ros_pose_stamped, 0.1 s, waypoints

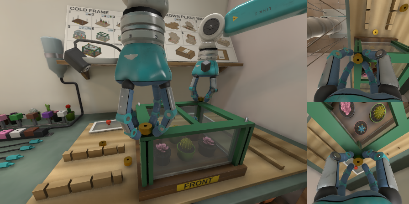R 487 -280 1015, 0 0 -100, 100 10 0, 33, tips 0 -23 123, 24 0 123, 0 23 123, -23 0 123. L 329 -44 1016, 0 0 -100, 70 71 0, 33, tips 0 23 123, 23 0 123, 0 -23 123, -23 0 123. Base. Camera 167 -21 1109, 93 -22 -29, -23 -97 0
right_pose: {position: {x: 0.4865, y: -0.2798, z: 1.0154}, orientation: {x: 0.671, y: 0.741, z: 0.001, w: 0.000}}
right_gripper: {position: 0.0326}
right_thumb: {thumb_x: 0.0000, thumb_y: -0.0226, thumb_z: 0.1232}
right_index: {index_x: 0.0235, index_y: 0.0000, index_z: 0.1233}
right_middle: {middle_x: 0.0000, middle_y: 0.0234, middle_z: 0.1227}
right_ring: {ring_x: -0.0232, ring_y: 0.0000, ring_z: 0.1232}
left_pose: {position: {x: 0.3292, y: -0.0442, z: 1.0158}, orientation: {x: -0.379, y: -0.925, z: -0.001, w: 0.003}}
left_gripper: {position: 0.0329}
left_thumb: {thumb_x: 0.0000, thumb_y: 0.0233, thumb_z: 0.1230}
left_index: {index_x: 0.0233, index_y: 0.0000, index_z: 0.1235}
left_middle: {middle_x: 0.0000, middle_y: -0.0230, middle_z: 0.1230}
left_ring: {ring_x: -0.0230, ring_y: 0.0000, ring_z: 0.1233}
base: {forward: 0.0000, left: 0.0000, turn_left: 0.000}

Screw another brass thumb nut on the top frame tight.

right_pose: {position: {x: 0.4875, y: -0.2791, z: 1.0155}, orientation: {x: 0.697, y: 0.717, z: 0.001, w: 0.000}}
right_gripper: {position: 0.0235}
right_thumb: {thumb_x: 0.0000, thumb_y: -0.0173, thumb_z: 0.1232}
right_index: {index_x: 0.0187, index_y: 0.0000, index_z: 0.1233}
right_middle: {middle_x: 0.0000, middle_y: 0.0188, middle_z: 0.1233}
right_ring: {ring_x: -0.0189, ring_y: 0.0000, ring_z: 0.1232}
left_pose: {position: {x: 0.3297, y: -0.0444, z: 1.0157}, orientation: {x: -0.411, y: -0.912, z: -0.001, w: 0.003}}
left_gripper: {position: 0.0231}
left_thumb: {thumb_x: 0.0000, thumb_y: 0.0180, thumb_z: 0.1230}
left_index: {index_x: 0.0179, index_y: 0.0000, index_z: 0.1235}
left_middle: {middle_x: 0.0000, middle_y: -0.0185, middle_z: 0.1230}
left_ring: {ring_x: -0.0186, ring_y: 0.0000, ring_z: 0.1233}
base: {forward: 0.0002, left: 0.0000, turn_left: -0.001}
